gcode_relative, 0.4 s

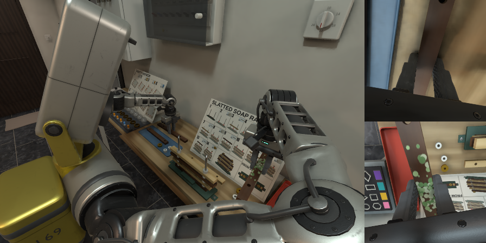R 435 -269 1033, 0 2 -100, -20 98 1, 23. L 557 333 795, 0 -1 -100, 100 5 0, 23. Base. Camera 22 -416 1425, 55 66 -52, 76 -65 -1

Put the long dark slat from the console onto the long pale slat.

T1 G91 G1 X40.2 Y-55.4 Z-83.2 A-0.2 B0.1 C-9.2 S17.1
T2 G91 G1 X0.0 Y0.0 Z0.0 A0.0 B0.0 C0.0 S17.1
